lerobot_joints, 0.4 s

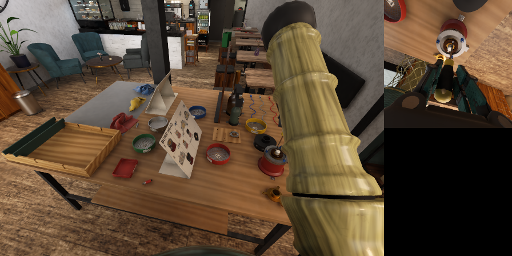R joints 122 14 -44 78 18 -80 148, 622 -674 298, -47 18 -86, -36 -93 0, 32. Torso joints 760. Base. Head -16 40. Camera 132 -24 818, 74 -21 -64, -27 -96 0
{"j1.pos": 122.1, "j2.pos": 14.1, "j3.pos": -43.8, "j4.pos": 77.8, "j5.pos": 18.2, "j6.pos": -80.1, "j7.pos": 148.4, "grip.pos": 29, "t1.pos": 759.7, "forward.pos": 0.0, "left.pos": 0.0, "turn_left.pos": 0.0, "pan.pos": -15.9, "tilt.pos": 40.0}

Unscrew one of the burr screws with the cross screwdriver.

{"j1.pos": 121.8, "j2.pos": 14.1, "j3.pos": -43.6, "j4.pos": 77.7, "j5.pos": 18.4, "j6.pos": -79.8, "j7.pos": 148.5, "grip.pos": 0, "t1.pos": 759.7, "forward.pos": 0.0, "left.pos": 0.0, "turn_left.pos": 0.0, "pan.pos": -15.9, "tilt.pos": 40.0}
